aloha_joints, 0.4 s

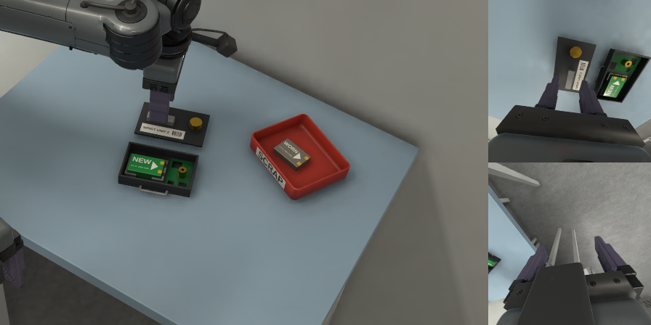R joints 17 -6 -53 93 30 -110 24, 385 69 148, 0 0 -100, 0 -100 0, 94. L joints -9 4 33 99 63 -99 117, 250 517 47, 0 0 -100, 54 -84 0, 40. Torso joints 548. Base. Camera 835 -160 975, -34 56 -76, 75 64 13
[-0.150, 0.072, 0.572, 1.733, 1.102, -1.733, 2.049, 0.42, 0.294, -0.101, -0.922, 1.616, 0.528, -1.920, 0.413, 1.00, 0.548, 0.000, 0.000, 0.000]

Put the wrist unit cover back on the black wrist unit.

[-0.087, 0.013, 0.640, 1.661, 1.086, -1.638, 1.975, 0.42, 0.294, -0.101, -0.922, 1.616, 0.528, -1.919, 0.413, 1.00, 0.548, 0.000, 0.000, 0.000]
